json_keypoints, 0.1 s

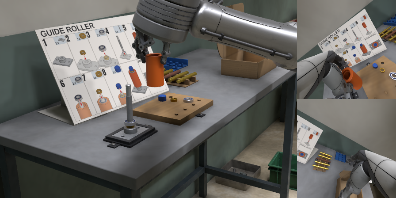R 609 -159 326, 0 0 -100, 98 -18 0, 104, tips 9 -10 133, 25 112 135, 7 113 135, -11 113 131. L 568 277 186, 0 0 -100, -98 -19 0, 43, tips 14 -22 134, 26 -81 136, 7 -80 135, -11 -46 61. Camera -243 1112 446, 67 -67 -31, -71 -70 -4
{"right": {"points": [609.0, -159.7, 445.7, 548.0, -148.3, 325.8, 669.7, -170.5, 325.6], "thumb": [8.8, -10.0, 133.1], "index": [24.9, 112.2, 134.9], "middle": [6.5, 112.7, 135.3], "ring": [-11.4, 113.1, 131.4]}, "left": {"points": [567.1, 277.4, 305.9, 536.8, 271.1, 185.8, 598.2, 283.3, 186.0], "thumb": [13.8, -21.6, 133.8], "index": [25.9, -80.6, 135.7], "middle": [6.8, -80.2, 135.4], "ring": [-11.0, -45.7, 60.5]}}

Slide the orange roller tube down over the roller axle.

{"right": {"points": [609.2, -159.8, 445.5, 548.3, -148.4, 325.6, 669.9, -170.7, 325.5]}, "left": {"points": [556.0, 324.1, 329.9, 532.5, 319.6, 209.8, 579.7, 328.9, 209.9], "thumb": [14.8, -39.1, 130.2], "index": [24.7, -71.3, 134.2], "middle": [6.7, -71.7, 133.2], "ring": [-11.0, -46.4, 60.3]}}
